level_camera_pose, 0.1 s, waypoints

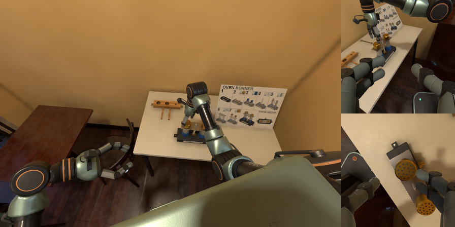R 96 650 442, -7 100 3, 53 1 85, 57, tips 0 -38 145, 12 36 147, -12 36 146. L -155 482 171, 80 46 38, 37 11 -92, 42, tips 0 30 146, 12 -29 147, -12 -29 147. Base. Head -18 53. Camera 883, 0 80 60, 100 0 0
R524663360493600503553501585057t500500500i500500500m500500500 L461621293580546538537511408042t500500500i500500500m500500500 B500500500 E500500

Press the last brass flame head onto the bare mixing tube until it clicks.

R522653352476597505532503595057 L461620292580546538537511408041 E502500
